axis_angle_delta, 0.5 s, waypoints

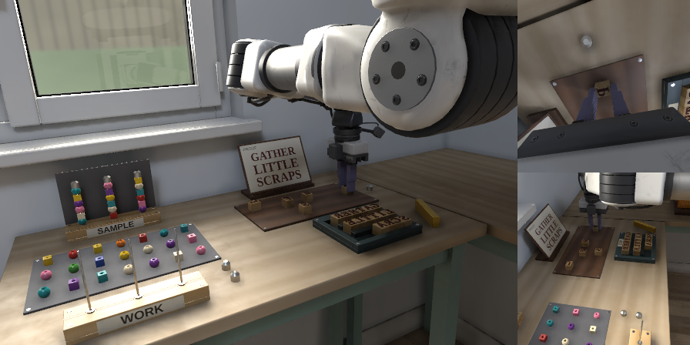R 612 -477 24, 0 1 -100, -92 40 1, 25. Base. Camera 129 339 336, 67 -69 -27, -72 -69 -6

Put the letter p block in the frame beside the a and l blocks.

position: -3.4 4.0 3.6; rotation: -0.15 -0.16 0.98 0.5; gripper: 1.4
base: 0.0 0.0 0.0
